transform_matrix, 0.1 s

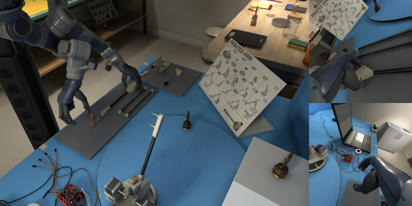R 298 -359 210, 27 -15 -95, -62 -79 -5, 50, tips 15 14 125, 23 80 126, 7 80 125, -10 40 66, -22 39 59. L 429 76 22, 0 0 -100, -100 10 0, 40, tips 15 -17 124, 24 -71 125, 6 -71 125, -10 -40 64, -21 -39 58. Base. Camera 596 -991 816, -3 76 -65, 100 3 -1
right matrix: 0.740 -0.617 0.267 0.298 -0.601 -0.785 -0.150 -0.359 0.302 -0.050 -0.952 0.210; gripper: 0.050; thumb: 0.015 0.014 0.125; index: 0.023 0.080 0.126; middle: 0.007 0.080 0.125; ring: -0.010 0.040 0.066; little: -0.022 0.039 0.059
left matrix: -0.096 -0.995 0.003 0.429 -0.995 0.096 0.001 0.076 -0.001 -0.003 -1.000 0.022; gripper: 0.040; thumb: 0.015 -0.017 0.124; index: 0.024 -0.071 0.125; middle: 0.006 -0.071 0.125; ring: -0.010 -0.040 0.064; little: -0.021 -0.039 0.058
base: 0.000 0.000 0.000

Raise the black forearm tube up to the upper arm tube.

right matrix: 0.740 -0.617 0.266 0.298 -0.600 -0.785 -0.151 -0.359 0.302 -0.048 -0.952 0.210; middle: 0.007 0.081 0.125; little: -0.021 0.039 0.058
left matrix: -0.096 -0.995 0.004 0.430 -0.995 0.096 0.001 0.077 -0.001 -0.004 -1.000 0.023; gripper: 0.024; thumb: 0.017 -0.046 0.117; index: 0.022 -0.057 0.121; middle: 0.006 -0.058 0.120; ring: -0.010 -0.040 0.061; little: -0.021 -0.039 0.056
